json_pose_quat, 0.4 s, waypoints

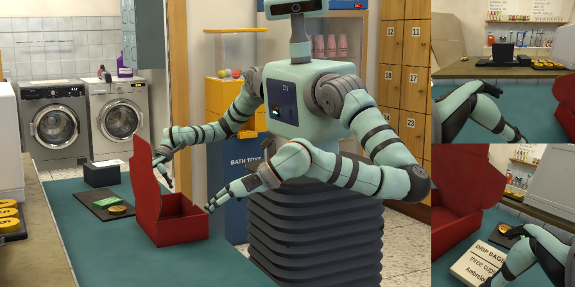R 442 -236 65, 2 47 -88, 100 7 6, 81, tips 13 -15 101, 18 93 102, 3 94 103. L 421 325 180, 24 -66 -71, -94 -35 0, 81, tips 13 10 103, 18 -89 104, 3 -90 105. Base. Camera 874 1444 588, -35 -91 -21, -93 37 -2
{"right": {"position": [0.442, -0.236, 0.065], "rotation": [0.157, -0.657, -0.713, -0.188], "gripper": 0.081, "thumb": [0.013, -0.015, 0.101], "index": [0.018, 0.093, 0.102], "middle": [0.003, 0.094, 0.103]}, "left": {"position": [0.421, 0.325, 0.180], "rotation": [0.220, 0.759, -0.527, 0.313], "gripper": 0.081, "thumb": [0.013, 0.010, 0.103], "index": [0.018, -0.089, 0.104], "middle": [0.003, -0.090, 0.105]}, "base": [0.000, 0.000, 0.000]}

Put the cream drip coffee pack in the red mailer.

{"right": {"position": [0.440, -0.209, 0.014], "rotation": [0.157, -0.657, -0.713, -0.187]}, "left": {"position": [0.421, 0.325, 0.181], "middle": [0.003, -0.089, 0.105]}}
